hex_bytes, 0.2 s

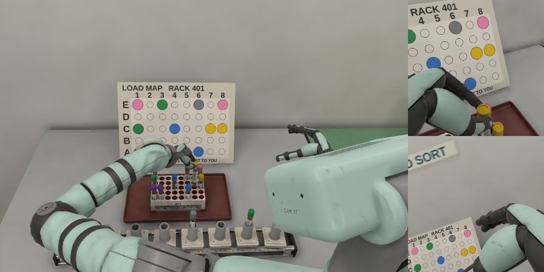R 212 492 604, -82 37 44, 41 -16 90, 81, tips 13 -10 103, 18 89 104, 3 90 105. L 3 727 772, 62 78 6, 9 0 -100, 4, tips 13 -27 105, 13 -51 106, 5 -37 54. Camera 883, 3 62 78, 100 -5 0

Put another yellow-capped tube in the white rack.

8008008008008008000008008008008008008008008008007ED7FC814800800800FFF800800800800800800800800800
